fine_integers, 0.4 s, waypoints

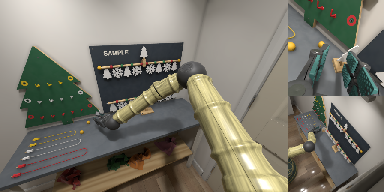R 799 254 95, 69 59 -42, 69 -70 16, 40. Base. Head -6 30. Camera 140 -10 652, 86 -9 -50, -10 -99 0
79913,25378,9548,-22012,-10350,-14977,4020,0,0,0,-1044,5263

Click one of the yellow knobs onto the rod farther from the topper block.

82614,34878,7632,-21495,-8087,-15299,4020,-3,0,3,-1062,5263
